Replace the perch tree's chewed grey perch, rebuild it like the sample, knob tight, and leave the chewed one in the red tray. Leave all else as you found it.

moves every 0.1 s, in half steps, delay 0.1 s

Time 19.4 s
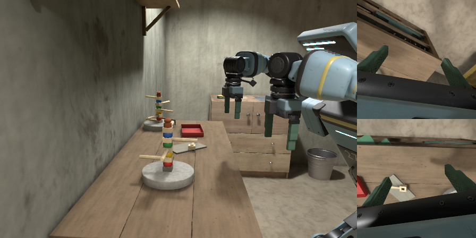C513 R560565538500600500518500402110e621513586 L573561434499600500518501402110e619524375

hold
R500494500 L500494500e493510500
R503478501e507474495 L501478502e484518501
R503462501e510454493 L501462502e482514505
R502450499e510446490 L503450501e485502510
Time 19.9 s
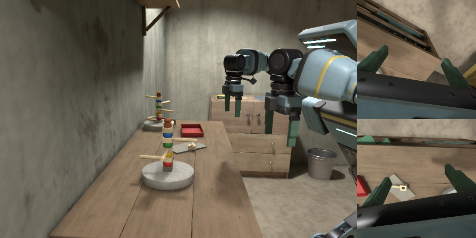C513 R560560538500600500518500402110e622508585 L573556434499600501518501402110e616527375

R500448500e508448490 L502448499e489494512
R497454499e504454492 L499454498e492490513
R497462499e504458495 L498464501e493488512
R497476499e501462497 L498476501e495492506
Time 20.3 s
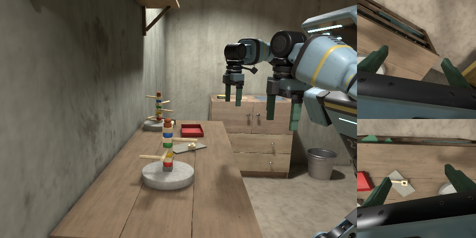C513 R560550538500600500518500402110e623497583 L574546434499600501518501402110e614524378

L497492499
hold
hold
hold
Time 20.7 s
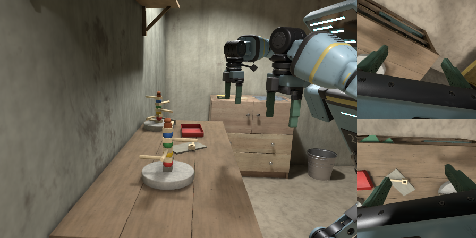C513 R560549538500600500518500402110e623495583 L573545434499600500518501402110e614524378

hold
B501499500
B506496500
B516491500
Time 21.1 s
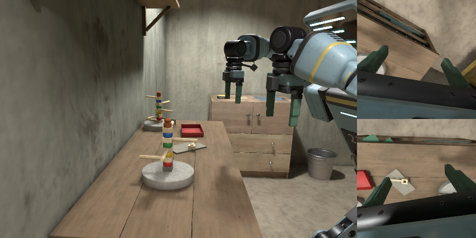C513 R559549538499600500518500402110e622495584 L573544435499600501518501402110e613524379

B528484500
B538478499
B545473499
B550470500
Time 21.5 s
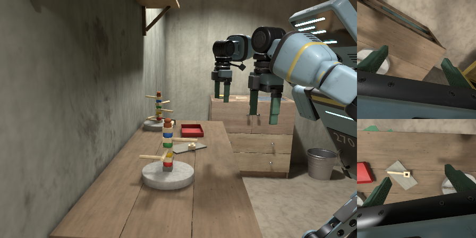C513 R542549544500600500517500402110e606495590 L556545441499600501518501402110e596524385

B553468500
B554468499
B553469499
B549471500
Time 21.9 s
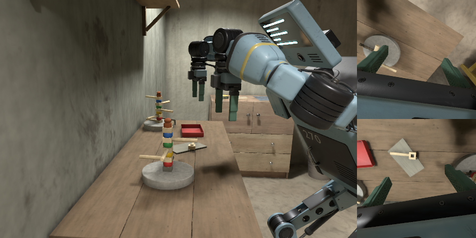C513 R520549553500600500517500402110e586495597 L533545450499600500518501402110e577524392

B543474500
B534479500
B525485499
B514492500
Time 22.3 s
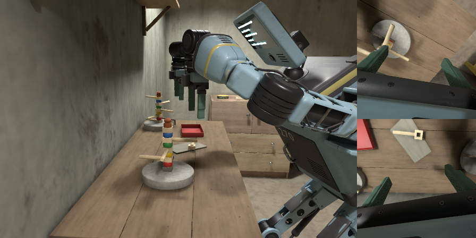C513 R500549561500600500517500402110e566495605 L513545457500600500518500402110e556524400

hold
hold
hold
hold
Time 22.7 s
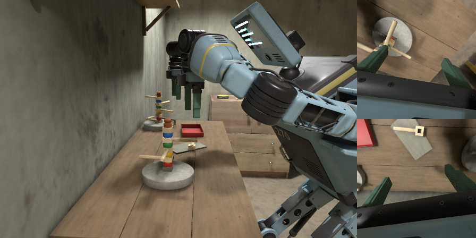C513 R499549561500600500517500402110e562495606 L512544458499600500518501402110e552524402

hold
hold
hold
R503496501504502502460 L491504511500512500460e498490511
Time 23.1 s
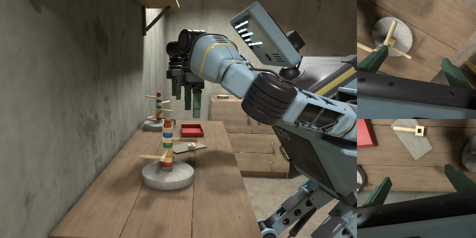C513 R499549561500600500517500402110e562495606 L512545458499600500518501402110e552524402

R505494504512502507460 L476508529500526500460e496480527
R510488508521504513460 L458516553500544500460e489468556
R516482509527508515463e513484494 L442520568500562500466e487466581
R516476509531508517500e509482489 L435520578500570500500e487470601
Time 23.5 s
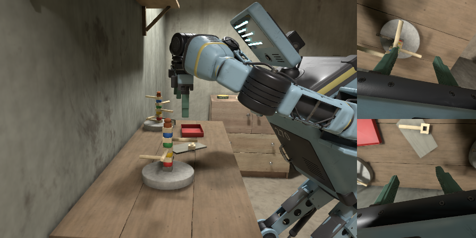C513 R501546562492599514513515402061e564491605 L503548468500600500486500401059e550518413

R516480509533508516500e507482486 L434520577500568500500e486488611
R512482507525506512500e502488489 L450516558500554500500
R508490504514504507500e499498496 L469514536501536502500
R504496502507502503500e499500498 L484508518501518502500
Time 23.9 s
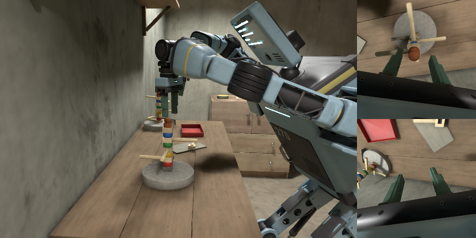C513 R503543564484593532507534406053e565489603 L492551480501600500448500415053e548518432

hold
hold
R500500500500500500500
R501502497500502500500
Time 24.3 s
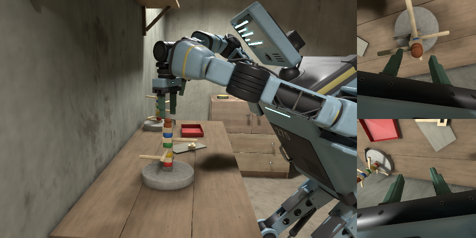C513 R504543564484593533506535406053e565489603 L492552481500600500446500416053e548518434

R500512490497516502500
R500526478492532506500e479510495
R499546460481552511500e466524496
R498562443467570513500e461536503
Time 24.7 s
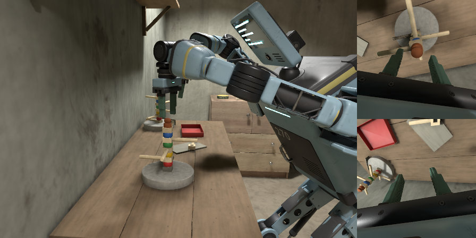C513 R504548559487595530483528405053e561491602 L492552481500600500446500416053e548518434

R495570433457576512500e466540511
R494574427447574512500
R490576422437568507500
R488578419431562501500
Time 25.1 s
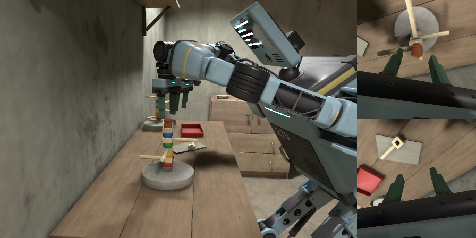C513 R502564543489599499434492426053e555499605 L492551481500600500446500416053e548518434

R485580414426556495500
R484578409422550488500
R484578405420546479500
R482576403424542470500
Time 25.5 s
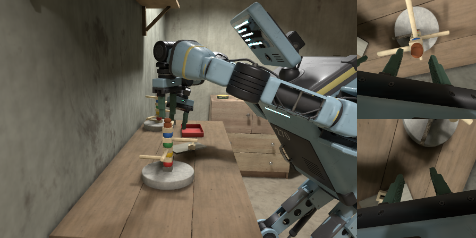C513 R500581524489586450410470469053e550514611 L492551481500600500446500416053e548518434

R480572407431542462500
R476568412440542458500
R479556427455536465500
R484540448471528476500
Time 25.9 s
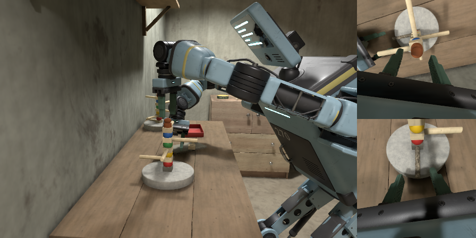C513 R496596505490561421400493507053e541533608 L491552481500600500446500416053e548518434

R491520470485516486500
R497506488
hold
hold
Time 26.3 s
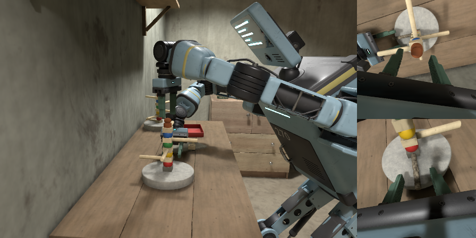C513 R494599501488556418401500514053e539537607 L492551481500600500446500416053e548518434

R500512490 L500520500
R500522483 L499538498500500500484
R498524487 L499542498
R499520496 L499532498
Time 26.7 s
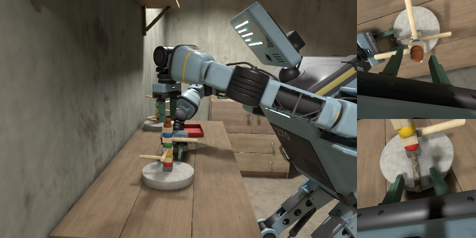C513 R494602499488556418401500514053e537539605 L491558481500600500446500416039e547521431

R502518499 L500520500
R501522502500500500500 L500510500500500500481
R501524502
R502524503
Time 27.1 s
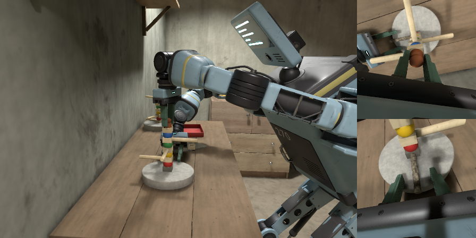C513 R494602498488554417401500515053e537541605 L492560481500600500446500416027e547523430

hold
L498502501500492500500
L498502501500452500500
L498502501500408500500
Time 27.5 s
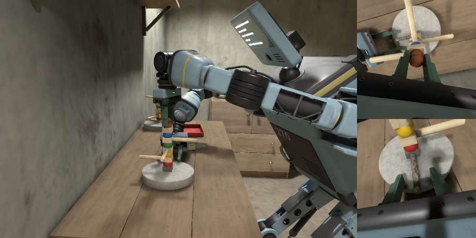C513 R494602498488554417401500515053e537541605 L492560481500600500459500409027e547522430

L498502501500390500500
L498502501498386501500
L498502501498386501500
L500502500499386498500e504488502
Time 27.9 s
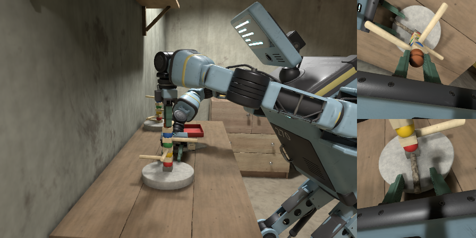C513 R494602498488554417401500515053e537541605 L492560481499600500541501409027e547521430

L499502498499384498500
L499502498499382498500
L499502498499380498500
L499502498497380499500
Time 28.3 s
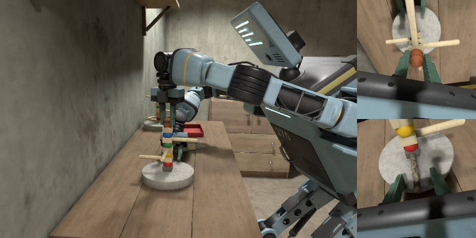C513 R494602498488554417401500515053e537541605 L492560481500600501596501474027e548519430

L499502498497380499500
L499502498500380500500
L499502498500380500500e504484502
L502502499500380500500
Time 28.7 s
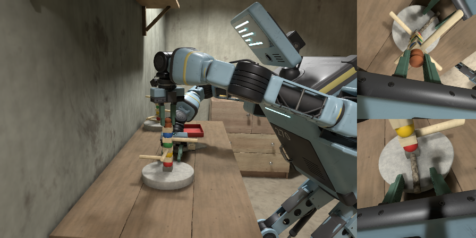C513 R494602498488554417401500515053e537541605 L491560481499600500581500559027e548517431

L502502499497380499500
L502502499499380498500
L502502499499380498500
L502502499499380498500
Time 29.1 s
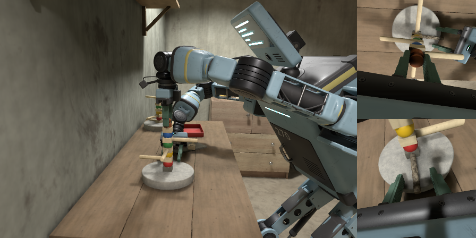C513 R494602498488554416401500515053e537541605 L491560481499600500504500600027e549515431

L500502500499380498500
L500502500499380498500
L500502500497380499500
L500502500497380499500e511480509
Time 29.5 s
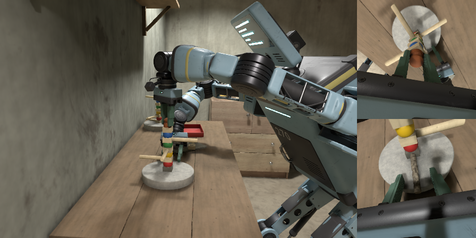C513 R494602498488554417401500515053e537541605 L491560481499600500424499565027e550512432

L500502500499382498500
L500502500499382498500
L500502500499380498500
L500502500500380500500
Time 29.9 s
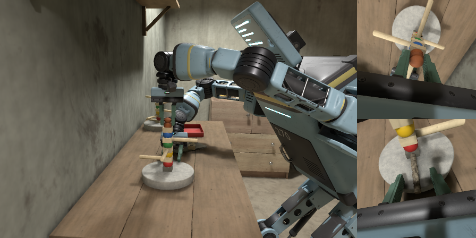C513 R494602498488554417401500515053e537541605 L492560481499600500400499493027e552509433

L500502500500416500500
L498502501499464498500
hold
hold
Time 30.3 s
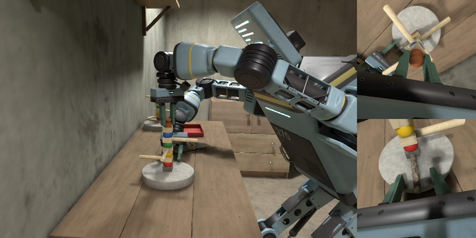C513 R494602498488554417401500515053e537541605 L492560481500600500416500446027e553508435

L498502501500500500512
hold
hold
hold
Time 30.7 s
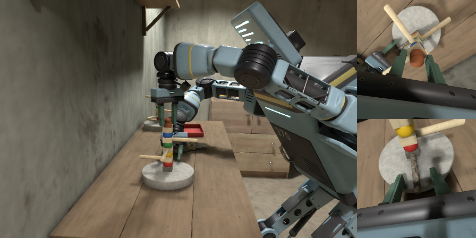C513 R494602498488554417401500515053e537541605 L492560481500600500416500446039e553508435

L497502499500502500500
L497502499500536500500
L497502499502584499500
L497502499501610497500
L497502499500616500500
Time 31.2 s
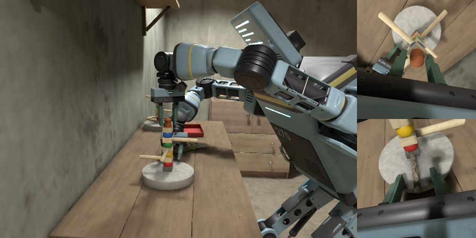C513 R494602498488554417401500515053e537541605 L492560481500600500401500483039e551510433

L498502501500618500500
L497500499500618500500
L497502499502618499500e496506498
L497502499502618499500
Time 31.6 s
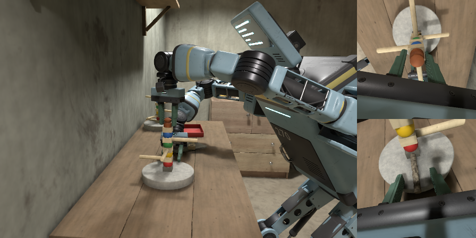C513 R494602498488554417401500515053e537541605 L492560481500600500425500566039e550512432

L498500501500618500500
L498502501500618500500
L498502501499618498500
L497502499499618498500
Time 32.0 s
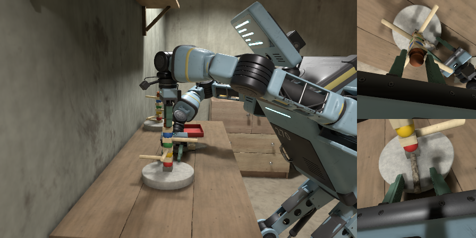C513 R494602498488554417401500515053e537541605 L492560481500600500503500600039e549515431

L497502499502616499500
L497502499502616499500
L497502499500618500500
L498502501500618500500
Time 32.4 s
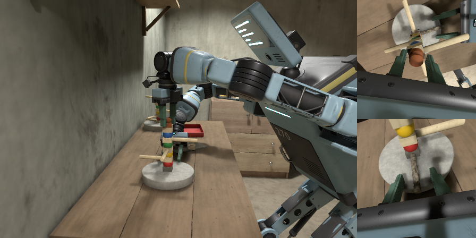C513 R494602498488554417401500515053e537541605 L492560481500600500579500561039e548518431

L497502499502618499500
L497502499501618497500
L497502499499618498500
L498502501500618500500e499504498
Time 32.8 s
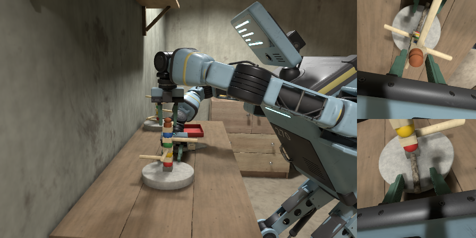C513 R494602498488554417401500515053e537541605 L492560481500600500597500477039e547520430

L498500501502618499500
L497500499502618499500
L497502499500618500500
L497502499500618500500
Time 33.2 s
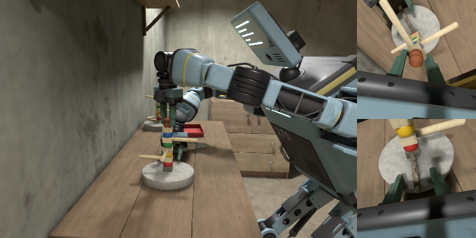C513 R494602498488554417401500515053e537541605 L492560481500600500544500410039e547521430

L497502499499618498500
L498502501499616498480
L498502501500582500500
L497502499502536499500
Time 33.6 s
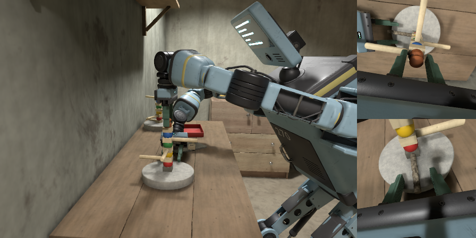C513 R494602498488554417401500515053e537541605 L492560481499600500462499408028e547523430

hold
L498502501500498500500
L498502501500464500500
L498502501500420500500e502486503
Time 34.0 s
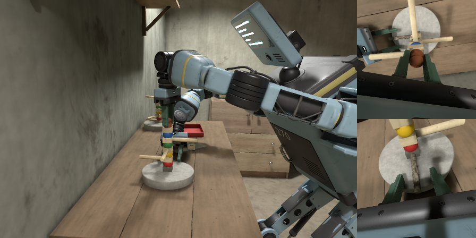C513 R494602498488554417401500515053e537541605 L492560481499600500458500409027e547523430

L498502501500392500500e508472502
L498502501500384500500
L497502499500380500500
L497502499500380500500
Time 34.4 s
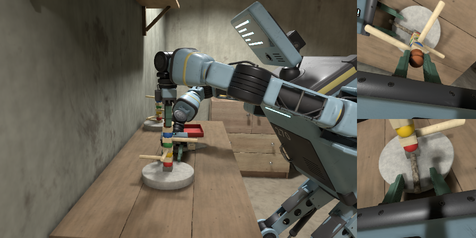C513 R494602498488554417401500515053e537541605 L492560481500600500535500406027e548519430

L497502499500380500500
L497502499498380501500e507484503
L499502498498380501500
L499502498498380501500
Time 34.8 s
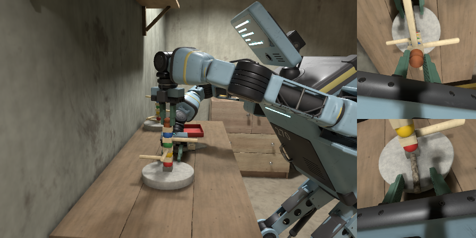C513 R494602498488554417401500515053e537541605 L492560481500600500595500470027e549516431

L499502498500380500500
L499502498500380500500
L501502497500384500500
L501502497497390499500
